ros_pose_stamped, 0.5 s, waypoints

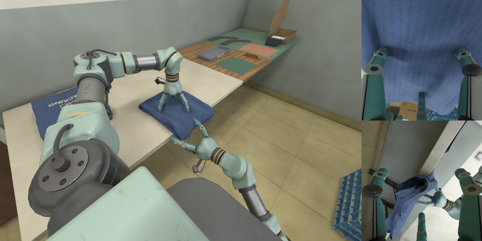R 367 313 801, -1 99 -17, 0 17 99, 142, tips 0 -82 147, 71 41 146, -71 41 147. L 462 492 821, 0 0 -100, 71 71 0, 142, tips 0 81 147, 71 -41 147, -71 -41 146. Base. Head 45 45. Camera 82 60 1286, 50 50 -71, 71 -71 0
right_pose: {position: {x: 0.3670, y: 0.3126, z: 0.8008}, orientation: {x: 0.005, y: -0.764, z: -0.645, w: 0.004}}
right_gripper: {position: 0.1421}
right_thumb: {thumb_x: 0.0000, thumb_y: -0.0818, thumb_z: 0.1469}
right_index: {index_x: 0.0706, index_y: 0.0410, index_z: 0.1465}
right_middle: {middle_x: -0.0712, middle_y: 0.0411, middle_z: 0.1466}
left_pose: {position: {x: 0.4617, y: 0.4918, z: 0.8215}, orientation: {x: 0.382, y: 0.924, z: 0.001, w: 0.001}}
left_gripper: {position: 0.1421}
left_thumb: {thumb_x: 0.0000, thumb_y: 0.0812, thumb_z: 0.1467}
left_index: {index_x: 0.0709, index_y: -0.0410, index_z: 0.1472}
left_middle: {middle_x: -0.0709, middle_y: -0.0412, middle_z: 0.1464}
base: {forward: 0.0000, left: 0.0000, turn_left: 0.000}
head: {pan: 0.784, tilt: 0.787}

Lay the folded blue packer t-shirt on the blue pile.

right_pose: {position: {x: 0.3667, y: 0.3643, z: 0.8014}, orientation: {x: 0.005, y: -0.768, z: -0.640, w: 0.005}}
right_thumb: {thumb_x: 0.0000, thumb_y: -0.0818, thumb_z: 0.1468}
right_index: {index_x: 0.0710, index_y: 0.0411, index_z: 0.1463}
right_middle: {middle_x: -0.0705, middle_y: 0.0406, middle_z: 0.1464}
left_pose: {position: {x: 0.4607, y: 0.4917, z: 0.8182}, orientation: {x: 0.382, y: 0.924, z: -0.001, w: 0.000}}
left_thumb: {thumb_x: 0.0000, thumb_y: 0.0795, thumb_z: 0.1474}
left_index: {index_x: 0.0689, index_y: -0.0407, index_z: 0.1476}
left_middle: {middle_x: -0.0710, middle_y: -0.0410, middle_z: 0.1473}
base: {forward: -0.0001, left: 0.0000, turn_left: 0.000}
head: {pan: 0.783, tilt: 0.787}
